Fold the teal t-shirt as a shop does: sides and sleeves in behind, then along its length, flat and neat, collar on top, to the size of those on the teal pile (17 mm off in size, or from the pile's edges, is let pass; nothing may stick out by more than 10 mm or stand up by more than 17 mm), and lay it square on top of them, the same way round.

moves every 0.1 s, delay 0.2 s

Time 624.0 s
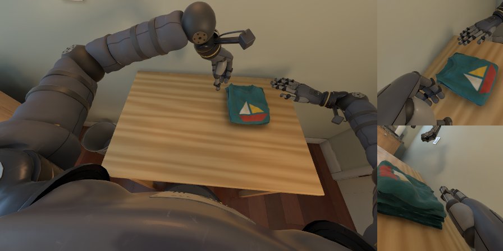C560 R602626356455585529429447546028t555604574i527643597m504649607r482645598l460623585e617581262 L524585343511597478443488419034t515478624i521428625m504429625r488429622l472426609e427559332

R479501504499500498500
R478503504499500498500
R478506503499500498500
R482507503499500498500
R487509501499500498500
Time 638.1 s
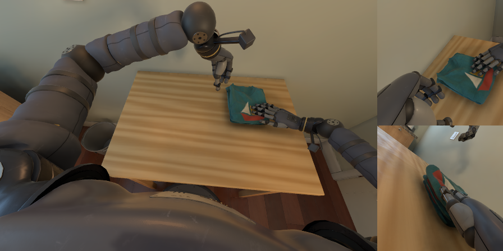C560 R585642333462589525425454548029t556604574i527642598m504652603r482644598l460622585e624584239 L524585343511597478443488419034t515478624i521428625m504429625r488429622l472426609e427559332

R500492500m500501500
R500491500i500500499m500501499r500501499
R500490500i501501498m500501499
R500488500i501502498m500502497
R500488500m500503496r500501499
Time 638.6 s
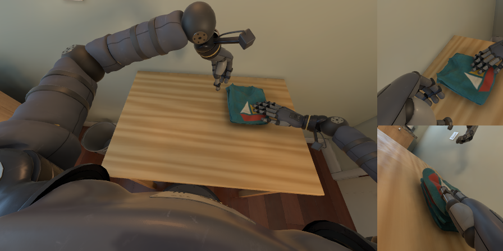C560 R585638333462589525425455549028t556604574i526642599m504652604r482644599l460622585e625581238 L524585343511597478443488419034t515478624i521428625m504429625r488429622l472426609e427559332

R502487501
R507486503501500502500
R513485507502500503500
R518485510
R521486512501500502500
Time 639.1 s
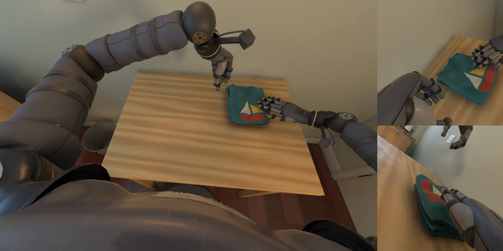C560 R587631334461588525426453548029t556604574i527644597m504651605r482645597l460622585e627578238 L524585343511597478443488419034t515478624i521428625m504429625r488429622l472426609e427559332

R522491512501500503500
R521496511502500503500
R520499511502500502500
R519500510502500502500
R519500510502500502500
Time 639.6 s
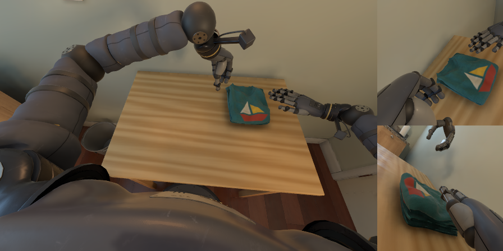C560 R598626340456586528428448547029t556604574i527644597m504651605r482645597l460622585e625579243 L524585343511597478443488419034t515478624i521428625m504429625r488429622l472426609e427559332

R519500510501501502500
R518501510501501502500
R518501509501500502500
R516500508501500502500
R514500508501500501500
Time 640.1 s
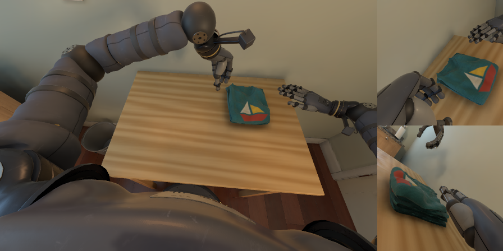C560 R608626346453583531431444545029t556604574i527644597m504651605r482645597l460622585e622581252 L524585343511597478443488419034t515478624i521428625m504429625r488429622l472426609e427559332

R513501507501500501500
R510501505501500501500
hold
hold
R500499500
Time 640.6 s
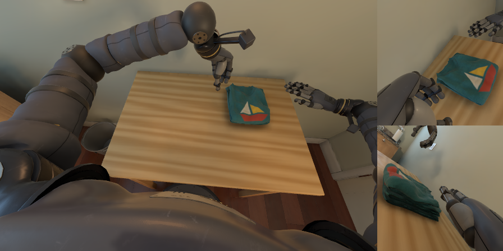C560 R615626349450581532433441544029t556604574i527644597m504651605r482645597l460622585e617580263 L524585343511597478443488419034t515478624i521428625m504429625r488429622l472426609e427559331

hold
hold
L503504505501502499500e499499500
L506508509502504498500
L507510511503505498500
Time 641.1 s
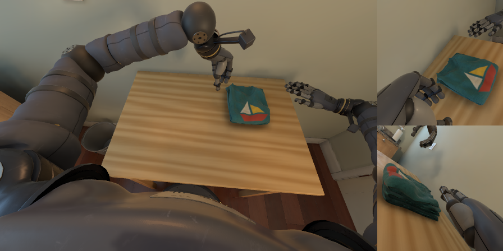C560 R615626349451581532432441544029t556604574i527644597m504651605r482645597l460622585e617580263 L524585343511597478442488419034t515478624i521428625m504429625r488429622l472426609e427559331

L508511511504506498500
L509512513504507498500
L509513513505507498500
L509513514505507497500
L509514514505508497500
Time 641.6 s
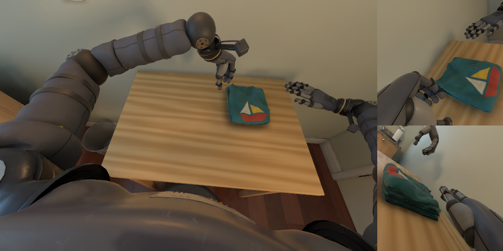C560 R615626349451581532432441544029t556604574i527644597m504651605r482645597l460622585e617580263 L528591350512598483433495426034t515478624i521428625m504429625r488429622l472426609e428561331

L510514515505509497500
L510515515506509497500
L509515515506509497500
L509515515506510496500
L509515515506510496500
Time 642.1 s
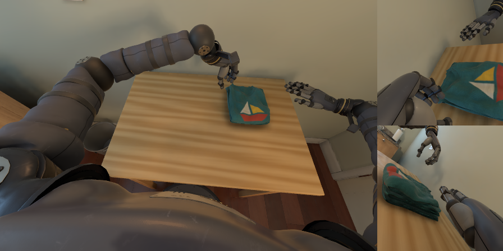C560 R615626349451581532432441544029t556604574i527644597m504651605r482645597l460622585e617580263 L534599358515598490422505437034t515478624i521428625m504429625r488429622l472426609e430566330

L508516514507510496500
L508515514507511496500
L507515513507511496500
L506513512507511496500
L505513511506510497500
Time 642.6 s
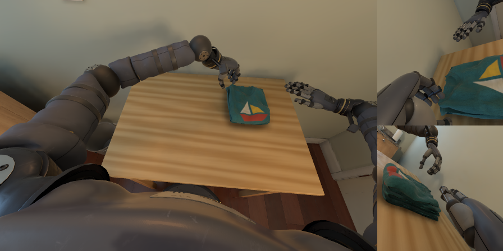C560 R615626349451581532432441544029t556604574i527644597m504652605r482645597l460622585e617580263 L539607366520598498412517455034t515478624i521428625m504429625r488429622l472426609e432571329

L505513511504509498500
L505513511503508498500
L504512510502508499500
L503512509502508499500
L502510507503508499500
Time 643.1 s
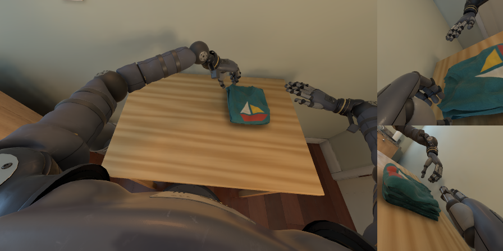C560 R615626349451581532432441544029t556604574i527644597m504652605r482645597l460622585e617580263 L542615372525597503407525473034t515478624i521428625m504429625r488429622l472426609e437575328

L501510504503507500500
L501510501501505500500
L500510500
L499509500
L499508500
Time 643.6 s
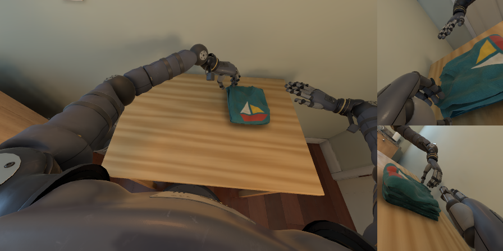C560 R615626349451581532432441544029t556604574i527644597m504652605r482645597l460622585e617580263 L543620375526597502405526485034t515478624i521428625m504429625r488429622l472426609e442579327

L500507500e499500499
L500506500
L498504500
L498503500
L497502500
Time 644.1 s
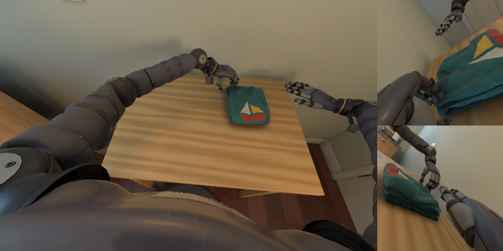C560 R615626349451581532432441544029t556604574i527644597m504652605r482645597l460622585e617580263 L542624375526597502405526485034t515478624i521428625m504429625r488429622l472426609e442580327

L497502499
L497501499
L497501499
L497501499
L497500499
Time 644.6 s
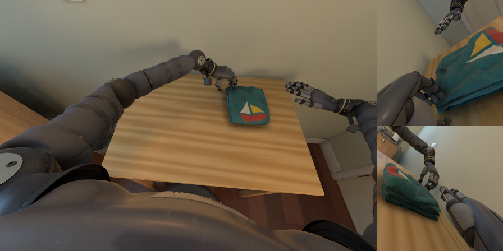C560 R615626349451581532432441544029t556604574i527644597m504652604r482645597l460622585e617580263 L541625375526597503405526485034t515478624i521428625m504429625r488429622l472426609e441581326

L497500499
hold
L498500500
L498500500i500501500
L498500499
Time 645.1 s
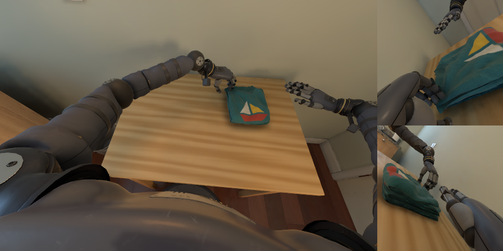C560 R615626349451581532432441544029t556604574i527644597m504652604r482645597l460622585e617580263 L540625374526597503405526485035t515478624i521428625m504429625r488429622l472426609e440581326

hold
L499500500
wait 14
Li501501500
hold
hold
hold
Li499500500
Rm500501498
hold
Rm500503497 Lt500497500i500504500m500504500r500504499l500504500
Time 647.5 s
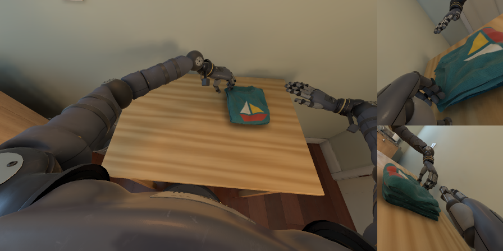C560 R615626349451581532432441544029t556604574i527644597m504652604r482645597l460622585e617580263 L539625374526597502405526485034t515478624i521429625m504429625r488429622l472426609e439581326

Rm500503496 L500500501501503497500t500495500i500505500m500505500r500506499l500505500
L500501502501507495500t500495500i500506500m500505500l500505500
Rm500503497 L501502502501508494500t500496500i500506500m500505500r500504500l500505500
L502501502500509493500t500496500i500506500m500505500r500504500l500505500
Rm500503496 L502500503500509493500t500496500i500506500m500505500r500504500l500505500
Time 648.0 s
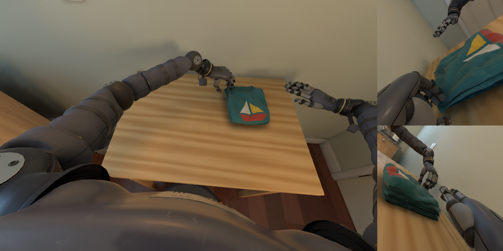C560 R615626349451581532432441544029t556604574i527644597m504651605r482645597l460622585e617580263 L539625375530595502405530489025t515474624i521433626m504433625r488434621l472431609e440583325

L503500502500509494500t500496500i500506500m500506500r500504500l500505500
Rm500499500 L502500502500508494500t500496500i500506500m500506500r500504500l500505500
Rm500499501 L502500502500508494500t500496500i500507500m500506500r500504500l500505500
L503499501500506498500t500495500i500507500m500506500r500504500l500505500
L504497501500502503500t500495500i500507499m500506500r500504500l500505500
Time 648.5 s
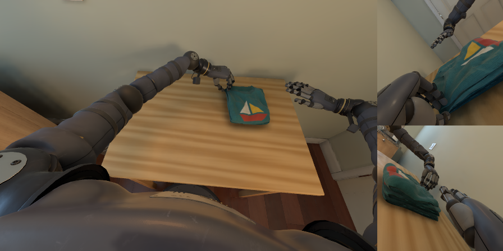C560 R615626349451581532432441544030t556604574i527644597m504654602r482645597l460622585e617580263 L541626376542591496409542506009t515467624i521443626m504443626r488441621l472440609e447585324

L504497500501500506500t500495500i500507498m500506499r500504500l501505500
L503498500501500506500t500495500m500506499r500504500l501505500
L503498500501500506500t500495500r500504500l500505500
L503499500500500506500t500493500m500502500r500505500l500504500
L503498499500500506500t500492499r500505500
